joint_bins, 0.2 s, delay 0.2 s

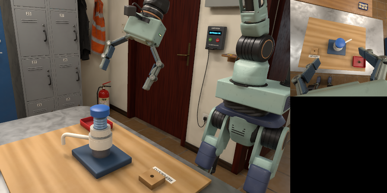R joints 11 18 -1 104 1 32 145, 599 -126 255, 43 -10 -90, 32 -92 25, 138. Torso joints 417. Camera 978 363 408, -66 -69 -31, -73 68 4

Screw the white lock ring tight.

128 128 128 128 128 128 128 255 128
